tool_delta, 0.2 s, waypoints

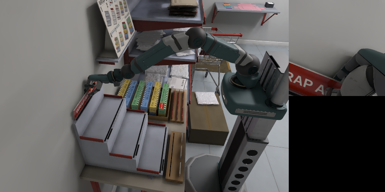R -295 615 806, -56 77 -30, -83 -50 26, 2, tips 18 33 123, 17 54 126, 6 45 63. Base. Camera 1845, 0 62 78, 100 1 0

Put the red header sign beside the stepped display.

R500500501500500500504t498496500i500499500m500500500 B500500500
